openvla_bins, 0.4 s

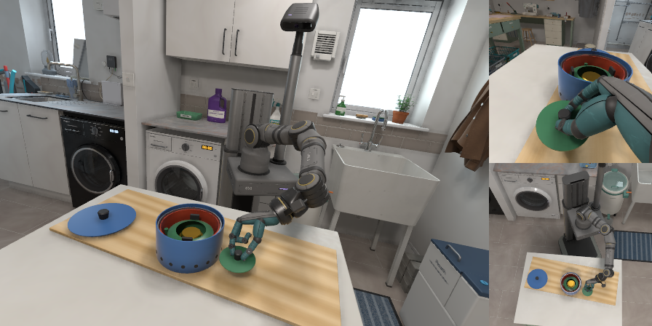R -11 196 512, -37 87 -33, -90 -24 37, 5, tips 13 27 105, 13 53 105, 5 37 57. Camera 422, 12 -94 -33

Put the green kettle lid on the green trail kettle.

114 72 122 128 128 128 0 128 128 128 128 128 128 128 128 128
